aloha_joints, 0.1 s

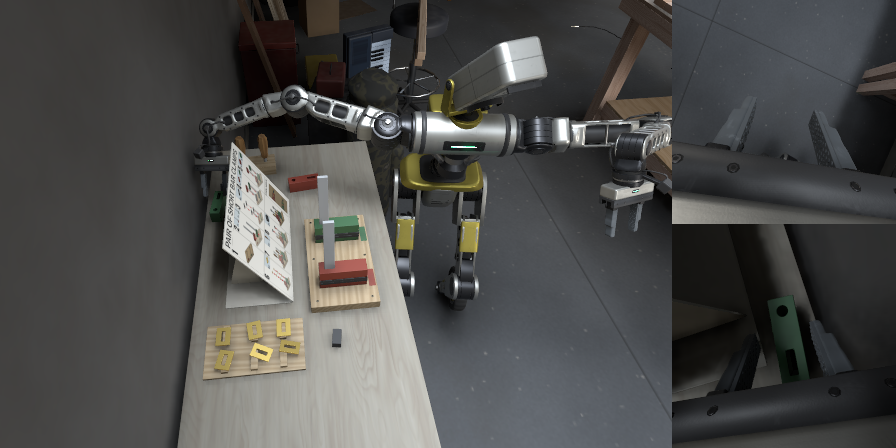R joints 66 113 -107 43 -16 70 -93, 121 -770 82, 57 4 -82, 6 -100 0, 54. L joints 148 78 -118 122 -88 96 61, 386 358 265, 40 14 -91, 34 -94 0, 57. Torso joints 301. Base. Camera 1177 -301 1102, -68 -5 -74, -6 100 -1
[2.579, 1.359, -2.059, 2.137, -1.527, 1.683, 1.065, 0.52, 1.149, 1.974, -1.863, 0.751, -0.286, 1.229, -1.627, 0.49, 0.301, 0.000, 0.000, 0.000]

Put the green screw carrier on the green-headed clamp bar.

[2.579, 1.359, -2.059, 2.137, -1.527, 1.683, 1.066, 0.52, 1.163, 1.970, -1.884, 0.746, -0.281, 1.224, -1.634, 0.49, 0.301, 0.000, 0.000, 0.000]
